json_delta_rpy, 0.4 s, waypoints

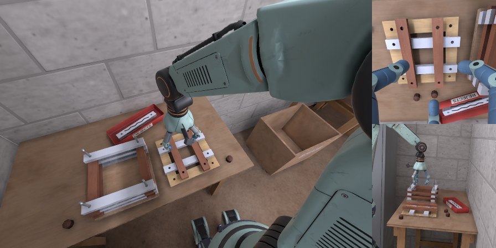R 340 154 209, 0 1 -100, 39 92 1, 80, tips 0 -49 147, 41 24 146, -41 24 147. Base. Head -13 53. Camera 47 194 682, 59 -13 -80, -22 -98 0

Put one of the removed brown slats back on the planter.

{"arm": {"position": {"x": 32.5, "y": -63.2, "z": -105.8}, "rotation": {"roll": -0.5, "pitch": -0.2, "yaw": 27.9}, "thumb": {"thumb_x": 0.0, "thumb_y": 0.1, "thumb_z": 0.0}, "index": {"index_x": 0.4, "index_y": 0.1, "index_z": 0.0}, "middle": {"middle_x": 0.2, "middle_y": 0.2, "middle_z": 0.1}}, "base": {"forward": 0.1, "left": 0.3, "turn_left": 0.0}}
